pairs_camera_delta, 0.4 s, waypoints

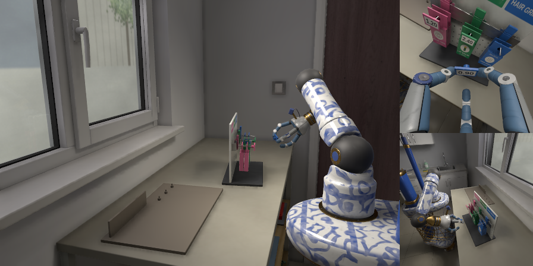R 358 31 1473, -80 58 17, 16 -7 98, 49, tips 0 -31 147, 25 16 147, -32 18 146. Base. Camera 1351, -2 -98 -21

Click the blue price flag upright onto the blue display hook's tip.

position x=-37 y=-6 z=+69 rotation rx=-10.4 ry=+11.8 rz=+6.4 grip=-15 thumb thumb_x=+0 thumb_y=+9 thumb_z=-3 index index_x=-9 index_y=-12 index_z=-5 middle middle_x=+0 middle_y=+0 middle_z=+0 | base forward=+0 left=+0 turn_left=+0.0
